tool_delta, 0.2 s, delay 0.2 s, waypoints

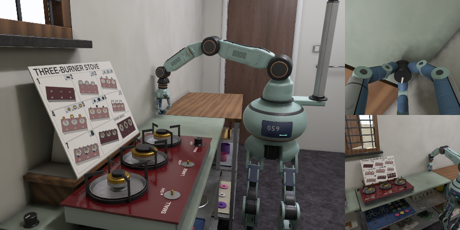R -68 371 1704, -4 100 4, -97 -5 24, 21, tips 0 -18 146, 16 10 146, -16 10 145. Base. Camera 408, 0 23 97, 100 0 0

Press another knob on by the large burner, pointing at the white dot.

R509417455500500500485t500523486i471482478m528482480 B500500500
